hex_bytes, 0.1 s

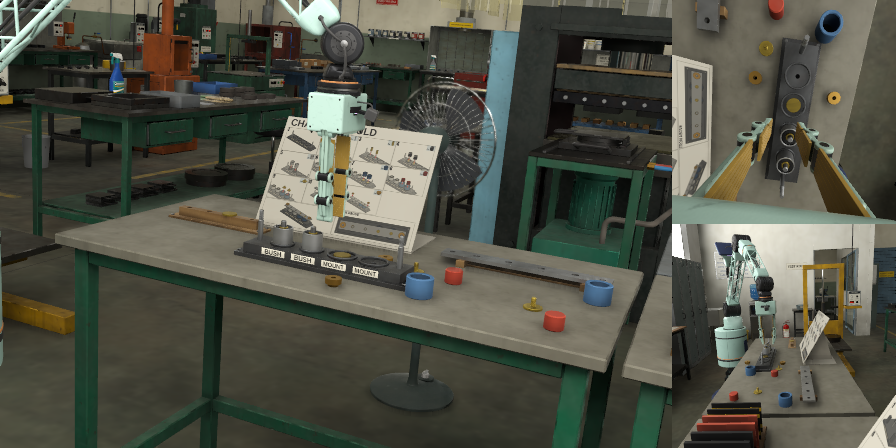R 18 354 1646, 1 100 0, -44 1 -90, 47. Base. Camera 481, 2 23 97, 100 -8 0

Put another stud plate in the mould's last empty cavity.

6FC7987EB7FC7FA802B51800800800
